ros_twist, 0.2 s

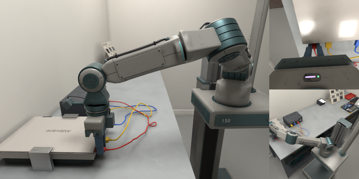R 386 -551 53, 1 0 -100, -100 5 -1, 16. Base. Camera 842 -431 398, -94 -2 -33, -2 100 -3

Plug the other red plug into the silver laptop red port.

twist: {linear: {x: 0.004, y: 0.003, z: 0.000}, angular: {x: 0.00, y: -0.01, z: 0.02}}
gripper: {position: 0.027}
cmd_vel: {linear: {x: 0.000, y: 0.000}, angular: {z: 0.00}}
